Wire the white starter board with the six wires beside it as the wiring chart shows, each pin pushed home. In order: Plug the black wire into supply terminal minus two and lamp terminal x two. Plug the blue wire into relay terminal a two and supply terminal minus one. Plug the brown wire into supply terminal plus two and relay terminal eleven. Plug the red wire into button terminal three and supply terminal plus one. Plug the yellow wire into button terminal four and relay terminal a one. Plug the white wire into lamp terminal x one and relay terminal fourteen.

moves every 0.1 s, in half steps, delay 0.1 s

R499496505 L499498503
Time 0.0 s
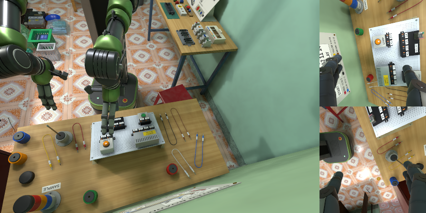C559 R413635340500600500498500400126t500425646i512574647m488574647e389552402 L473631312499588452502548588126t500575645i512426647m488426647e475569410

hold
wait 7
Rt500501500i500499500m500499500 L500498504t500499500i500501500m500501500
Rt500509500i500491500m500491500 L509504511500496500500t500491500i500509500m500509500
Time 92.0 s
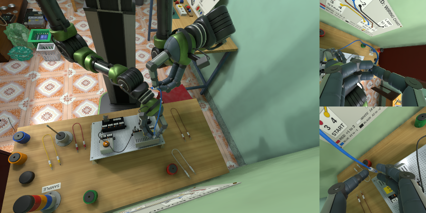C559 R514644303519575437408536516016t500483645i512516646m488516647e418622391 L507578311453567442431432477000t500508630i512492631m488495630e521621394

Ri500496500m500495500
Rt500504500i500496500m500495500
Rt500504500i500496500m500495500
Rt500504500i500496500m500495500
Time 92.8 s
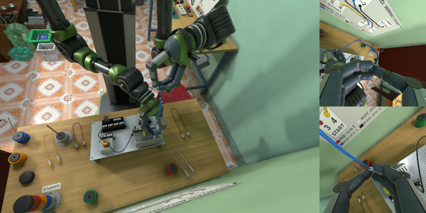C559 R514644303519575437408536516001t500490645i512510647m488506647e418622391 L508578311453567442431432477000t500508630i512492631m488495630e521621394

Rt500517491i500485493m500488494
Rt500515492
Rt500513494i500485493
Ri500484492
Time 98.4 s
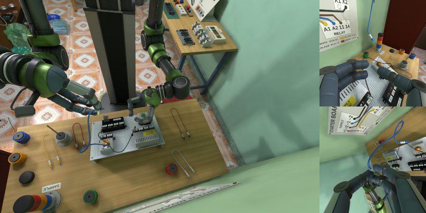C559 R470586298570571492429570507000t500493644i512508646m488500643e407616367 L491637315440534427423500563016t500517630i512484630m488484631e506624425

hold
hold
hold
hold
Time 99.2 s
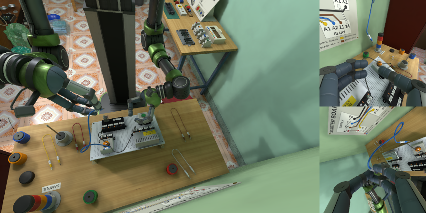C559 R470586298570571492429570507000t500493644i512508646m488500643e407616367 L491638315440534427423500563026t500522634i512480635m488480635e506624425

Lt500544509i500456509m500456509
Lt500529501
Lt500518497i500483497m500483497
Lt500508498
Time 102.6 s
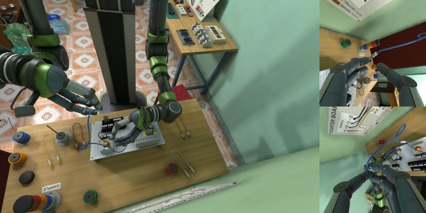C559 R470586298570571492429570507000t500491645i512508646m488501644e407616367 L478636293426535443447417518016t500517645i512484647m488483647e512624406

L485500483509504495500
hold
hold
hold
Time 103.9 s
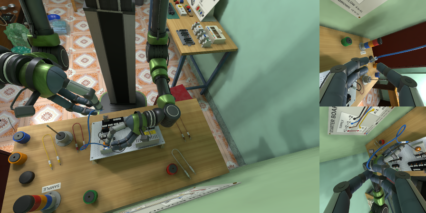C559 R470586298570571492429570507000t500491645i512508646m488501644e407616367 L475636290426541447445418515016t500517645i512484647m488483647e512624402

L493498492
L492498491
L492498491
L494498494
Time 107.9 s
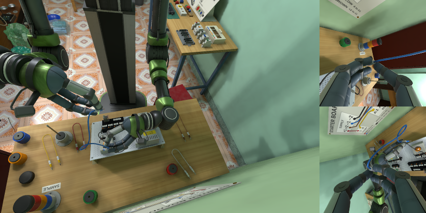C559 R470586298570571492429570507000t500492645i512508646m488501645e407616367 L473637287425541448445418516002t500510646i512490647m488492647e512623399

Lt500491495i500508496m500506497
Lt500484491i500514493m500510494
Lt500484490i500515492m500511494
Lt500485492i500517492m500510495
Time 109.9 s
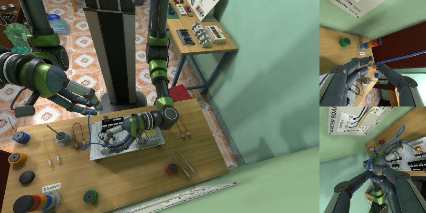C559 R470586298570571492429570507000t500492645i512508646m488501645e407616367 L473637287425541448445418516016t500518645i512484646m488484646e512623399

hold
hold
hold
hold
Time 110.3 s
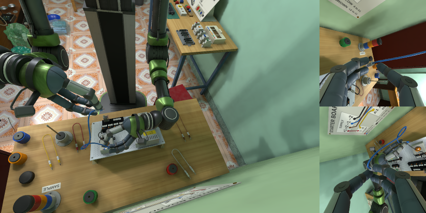C559 R470586298570571492429570507000t500492645i512508646m488501645e407616367 L473637287425541448445418516016t500518645i512484646m488484646e512623399

hold
L497502502503498501500
L497504502
L494506501504498502500
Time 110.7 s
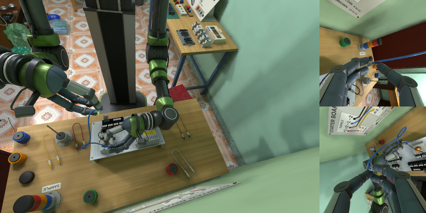C559 R470586298570571492429570507000t500492645i512508646m488501645e407616367 L473637287425541448445418515016t500518645i512484646m488484646e512623399

L494508501505498504500
hold
L495504503504498502500
L498502504501498502500
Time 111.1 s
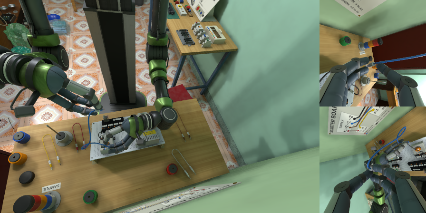C559 R470586298570571492429570507000t500492645i512508646m488501645e407616367 L472638287425541448446417512016t500518645i512484646m488484646e512623400

hold
hold
Lt500496500i500504500m500504500
Lt500495500m500505500
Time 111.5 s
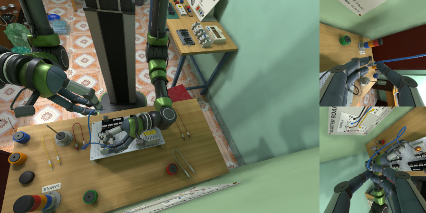C559 R470586298570571492429570507000t500492645i512508646m488501645e407616367 L472638287425541447447416512016t500518645i512484646m488485646e512623400

Li500505500
Lt500495500i500505500m500505500
Lt500495500i500505500m500505500
Lt500495500i500505500m500505500
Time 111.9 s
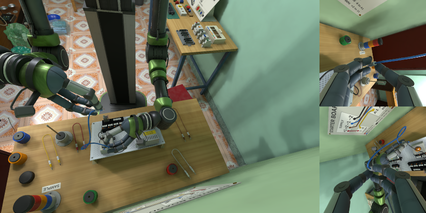C559 R470586298570571492429570507000t500492645i512508646m488501645e407616367 L472639287425541447447416511005t500512645i512490647m488490647e512623400

Lt500498500i500502500m500505500
Lt500494497i500505497m500504498
Lt500488494i500511495m500508496
Lt500483490i500515492m500511493
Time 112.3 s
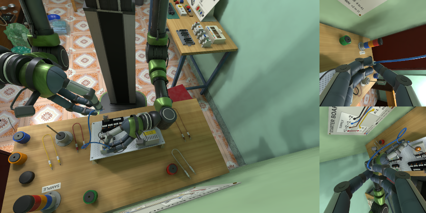C559 R470586298570571492429570507000t500492645i512508646m488501645e407616367 L472639287425541447447416511000t500509645i512491647m488496646e512623400

Lt500485492i500516493m500509495
Li500517492m500508496
Lt500487494
Li500518492
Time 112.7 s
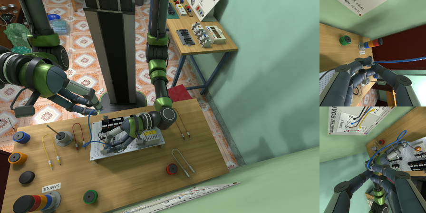C559 R470586298570571492429570507000t500492645i512508646m488501645e407616367 L472639287425541447447416511000t500506643i512490647m488499643e512623400

hold
hold
R503504489496498500500 L503496505502500499500
R506510475489496502500 L510492508504500500500
R514522452479492503500 L519486517507502500500
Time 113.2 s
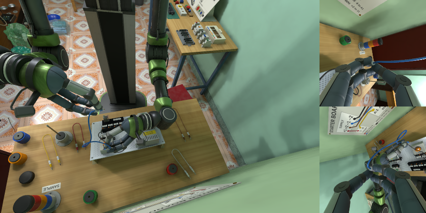C559 R470586298570571492429570506000t500492645i512508646m488501645e407616367 L472638287425541447446416511000t500506643i512491647m488499643e512623400

R522532439470488504500 L529480525513502502500
R529542439463486503500 L539474535517502502500
R536548454460482503500 L549468543520502502500
R539552480457480502500 L553464550523504503500
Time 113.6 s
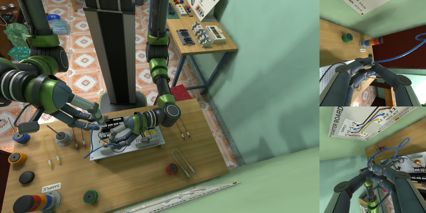C559 R473591288569571486428569492000t500492645i512508646m488501645e408615363 L476636291425544451447416506000t500506643i512491647m488499643e512624402

R540554502457480502500 L555460554523504503500
R541558518457478502500 L556456553521504504500
R540558525457478502500 L555452551521502504500t500488494i500519491
R537560524457476502500 L554450549519504505500
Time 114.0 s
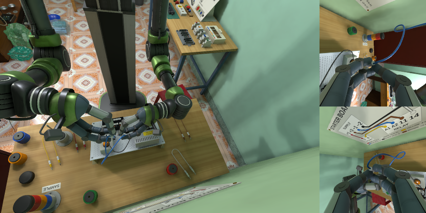C559 R479600286570567477429563468000t500492645i512508646m488501645e410616366 L485630299423548458448415497000t500506643i512491647m488499643e513624406

R539560519459476501500 L551446547517504506500
R537560508459476501500 L551444544517504506500
R539558500459476501500 L549440541517504506500
R540554497460474503500 L547436537517504506500
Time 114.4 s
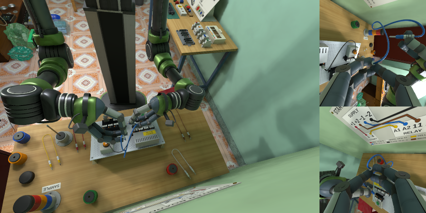C559 R486610289573562471435552445000t500492645i512508646m488501645e410618371 L494621306421550464451414488000t500506643i512491647m488499643e514624407

R544550500460474503500 L543432535518506508500
R545546511459474501500 L539426528521506508500
R548542523461474500500 L535422521523506507500
R549540536460474498500 L528420512526504508500
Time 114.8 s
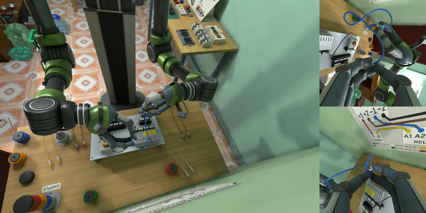C559 R493618288577556469443536426000t500492645i512508646m488501645e412617371 L502611312418550472454414480000t500506643i512491647m488499643e516624404

R545538545460474498500 L519418505526504508500
R544538551460474498500 L512424497525504506500
R539536551461474497500 L508430493522504506500
R536536546464476498500 L504440491517504506500t500488495i500519490
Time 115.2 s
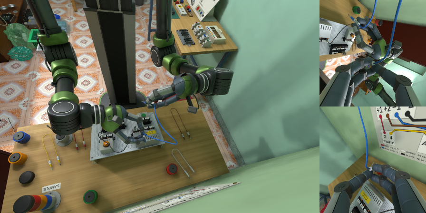C559 R502625294582548468456517412000t500492645i512508646m488501645e414618374 L506598313415550481457415469000t500506643i512491647m488500643e521622396

R530532540467478499500 L501448490515504505500
R524528533471480498500 L500456493512502505500
R519524524476482498500 L499464494509502504500
R512518516483486498500 L498474497506500503500
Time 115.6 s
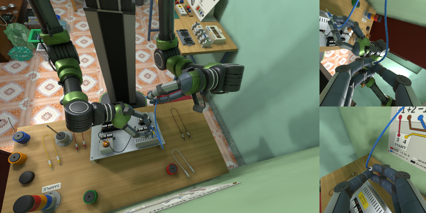C559 R508631301586541470468499405000t500492645i512508646m488501645e414619377 L507589311414549488458418462000t500507644i512491646m488500643e525620389

R509510511487492498500t500504498i500493497 L497482499
R504504507t500501499i500498499m500499500 L497490499503500501500
Rt500499500i500501500m500501500 L498494501
Rt500498500i500502500m500503500
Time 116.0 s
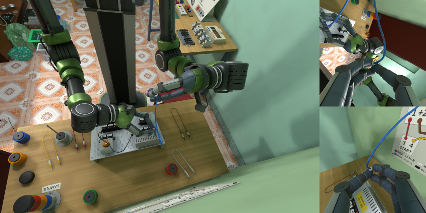C559 R510633303588538472474491404000t500491645i512509646m488501645e415619377 L507585311413548490459418459000t500507644i512491646m488500643e526619387

Rt500497500i500503500m500504500
Rt500496500i500504500m500505500
Rt500493500i500506500m500511501
Rt500495500i500504500m500511501
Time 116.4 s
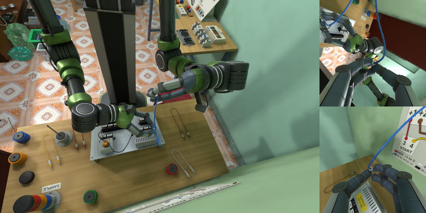C559 R510633303588538472474491404003t500488645i512512647m488504645e415619378 L507585311413548490459418459000t500507644i512491646m488500643e526619387

Rm500509502
Li500520490
hold
hold
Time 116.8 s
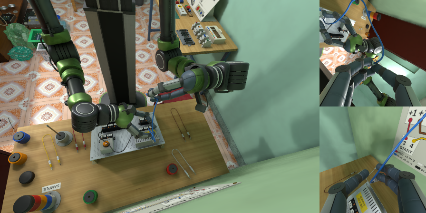C559 R510633303588538472474491404015t500483645i512516647m488515646e415619378 L507585311413548490459418459000t500507644i512491646m488500643e526619387

R495498503m500501500
R485494506
R468490512
R436490521502502499500
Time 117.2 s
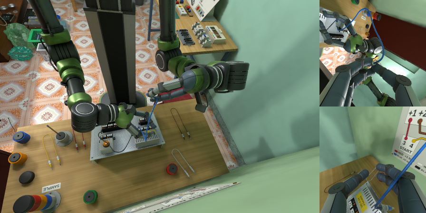C559 R509633303588538472474491404015t500483645i512516647m488516647e415619378 L507585311413548490459418459000t500507644i512491646m488500643e526619387

R406494529504504495500
R390508534508506493500
R387520533508508490500
R402526530508508490500
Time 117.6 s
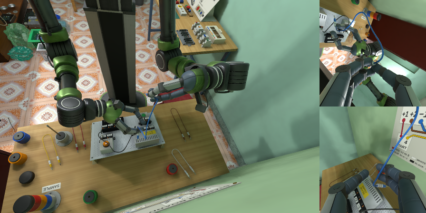C559 R497632307588537471472493404015t500483645i512516647m488516646e409622385 L507585311413548490459418459000t500507644i512491646m488500643e526619387

R417526525508508493500
R441520518506506494500
R460516514
hold
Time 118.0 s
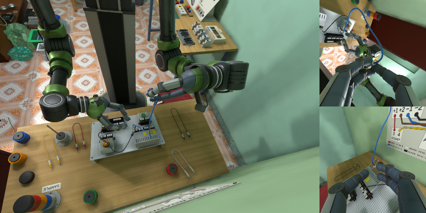C559 R482637311589534469467499405015t500483645i512516647m488516646e403624395 L507585311413548490459418459000t500507644i512491646m488500643e526619387

R490504506502502499500
hold
hold
R498498501
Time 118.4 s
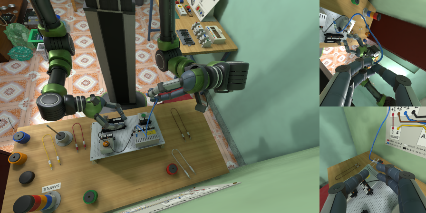C559 R480638312589534468466500406015t500483645i512516647m488516646e402624397 L507585311413548490459418459000t500507644i512491646m488500643e526619387

Lt500488495i500521489
hold
hold
hold
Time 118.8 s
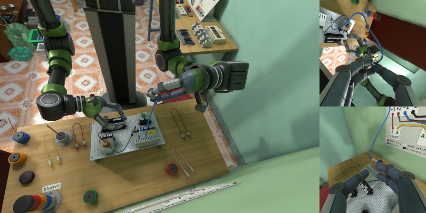C559 R480638312589534468466501406015t500483645i512516647m488516646e402624397 L507585311413548490459418459000t500507644i512492646m488500643e526619387

hold
hold
hold
hold
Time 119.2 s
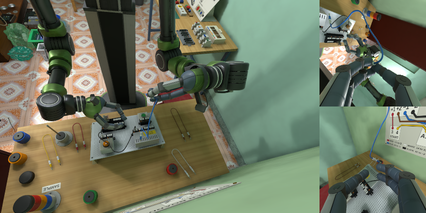C559 R480638312589534468466501406015t500483645i512516647m488516646e402624397 L507585311413548490459418459000t500507645i512492646m488500643e526619387

hold
hold
hold
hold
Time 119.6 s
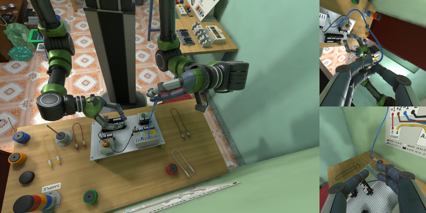C559 R480638312589534468466501406015t500483645i512516647m488516646e402624397 L507585311413548490459418459000t500507645i512492646m488500643e526619387

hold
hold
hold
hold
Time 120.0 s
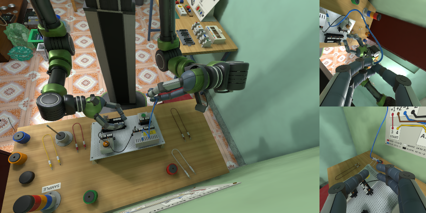C559 R480638312589534468466501406015t500483645i512516647m488516646e402624397 L507585311413548490459418459000t500507645i512492646m488500643e526619387

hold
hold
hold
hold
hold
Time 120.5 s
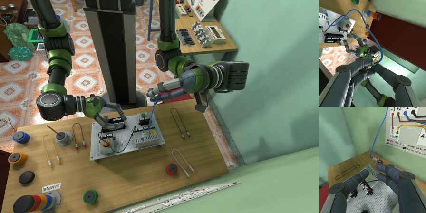C559 R480638312589534468466501406015t500483645i512516647m488516646e402624397 L507585311413548490459418459000t500507645i512492646m488500643e526619387

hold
R504502502499504498500
R511506503497512495500
R521512504497522490500
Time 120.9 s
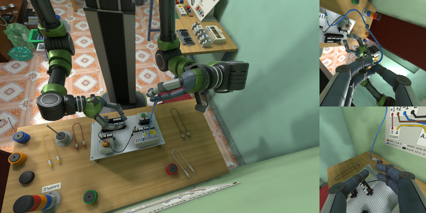C559 R480638312588533467465500406015t500483645i512516647m488516646e402624397 L507585311413548490459418459000t500507645i512492646m488500643e526619387

R529516506494532485500
R535520508494538482500
R535522508493542481500
R535524505493544481500
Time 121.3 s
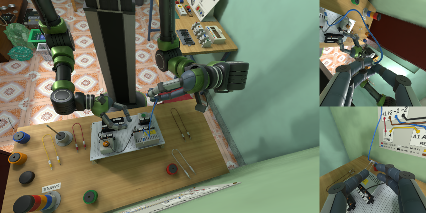C559 R485640312584525451449501414016t500483645i512516647m488516646e400625404 L507585311413548490459418459000t500507645i512492646m488500643e526619387

R535524505493544481500
R535524505493544481500
R536524507493542481500
R534522506494540482500
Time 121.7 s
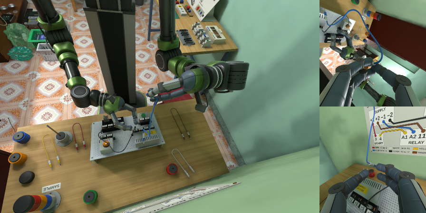C559 R491644312571515431430505429016t500483645i512516647m488516646e396624411 L507585311413548490459418459000t500507645i512492646m488500643e526619387

R529520506495534487500
R521516504497526490500
R514512504498518492500
hold
